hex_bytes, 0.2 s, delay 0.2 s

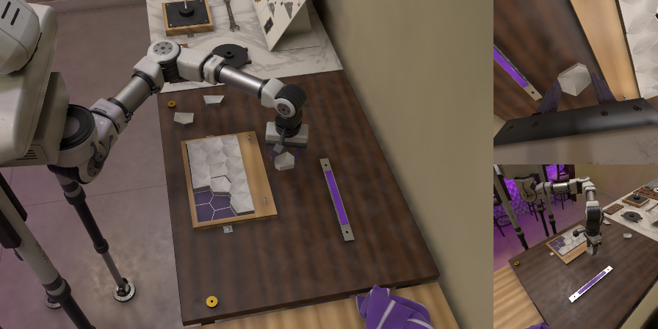R 110 1080 879, 0 100 0, -100 0 10, 55. Base. Camera 1154, 0 78 62, 100 0 0

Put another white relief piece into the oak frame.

84A93A8037FA80C3A194F800800800
